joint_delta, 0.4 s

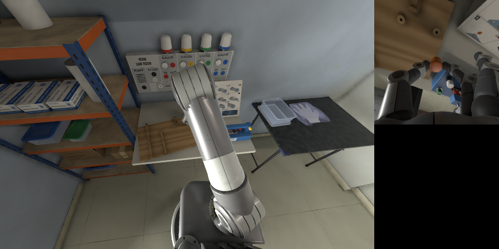R joints -35 41 -29 99 12 54 36, 612 136 956, 0 0 -100, 55 -83 0, 26, tips 0 -27 176, 30 96 176, 0 22 177, -30 103 173. Torso joints 821. Base. Camera 15 158 1683, 61 1 -79, 2 -100 0

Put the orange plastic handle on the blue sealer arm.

R594379552580395509183485t500511496i500500500m500483494r500505497 B500500500
